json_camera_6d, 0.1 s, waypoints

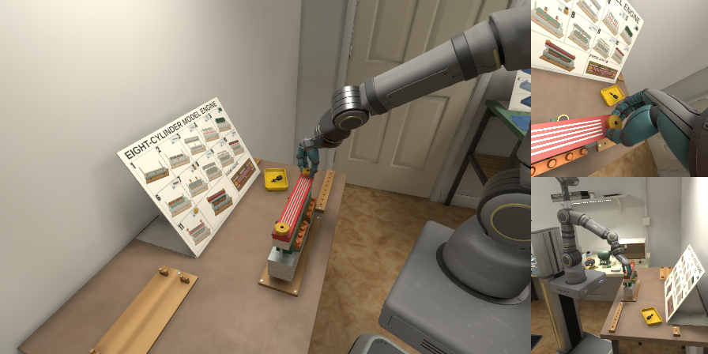R 107 -16 671, 1 85 53, -36 -49 80, 20, tips 12 23 104, 20 56 105, 6 57 106. Base. Camera 521, -1 -84 -54
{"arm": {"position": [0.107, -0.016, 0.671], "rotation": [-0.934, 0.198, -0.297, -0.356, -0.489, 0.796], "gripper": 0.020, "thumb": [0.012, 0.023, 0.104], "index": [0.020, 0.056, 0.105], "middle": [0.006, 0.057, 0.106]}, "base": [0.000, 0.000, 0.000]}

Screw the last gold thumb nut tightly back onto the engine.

{"arm": {"position": [0.107, -0.019, 0.673], "rotation": [-0.855, -0.272, 0.441, 0.518, -0.468, 0.715], "gripper": 0.006, "thumb": [0.014, 0.041, 0.099], "index": [0.019, 0.048, 0.103], "middle": [0.005, 0.046, 0.102]}, "base": [0.000, 0.000, 0.000]}
